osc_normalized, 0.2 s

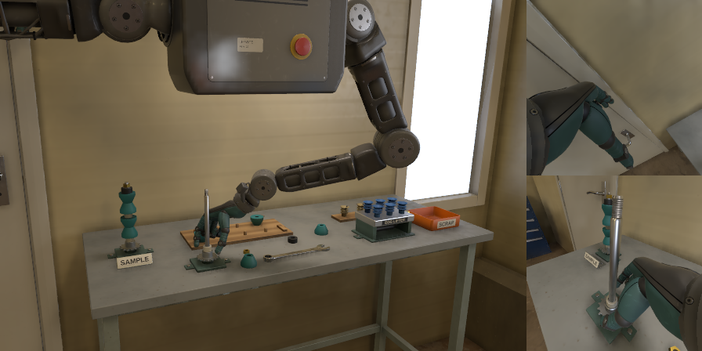R 203 44 54, -25 43 -87, 87 50 -1, 41, tips 15 8 124, 15 85 125, 6 44 74, -10 40 66. L 456 444 598, 0 0 -100, -100 0 0, 96, tips 15 12 123, 21 -106 124, 4 -106 125, -13 -107 122. Base. Camera -863 361 509, 89 -40 -23, -41 -91 1

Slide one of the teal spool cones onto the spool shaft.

[0.029, -0.084, 0.036, 0.000, 0.000, 0.000, 0.14, 0.000, 0.000, 0.000, 0.000, 0.000, 0.000, 0.000, 0.000, 0.000, 0.000, 0.000, 0.000, 0.000, 0.000, 0.000, 0.000, 0.000, 0.000, -1.00, 0.000, 0.000, 0.000, 0.000, 0.000, 0.000, 0.000, 0.000, 0.000, 0.000, 0.000, 0.000, 0.000, 0.000, 0.000]
